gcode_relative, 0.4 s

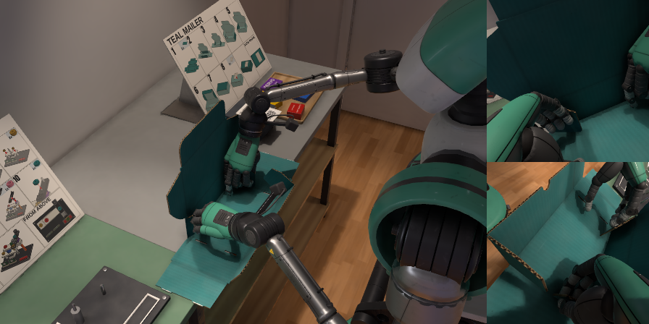R 522 -126 767, 5 -27 -96, 1 96 -27, 0, tips 16 44 124, 22 56 120, 3 59 115, -12 106 121, -27 89 109. L 505 64 780, 28 -36 -89, -96 -3 -29, 49, tips 15 -14 124, 21 -78 125, 4 -79 125, -12 -80 122, -27 -82 109. Base. Camera 84 734 1635, 36 -68 -64, -89 -46 -1

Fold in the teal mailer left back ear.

T2 G91 G1 X-4.3 Y7.5 Z-1.5 A-0.6 B-0.7 C-2.3 S49.6
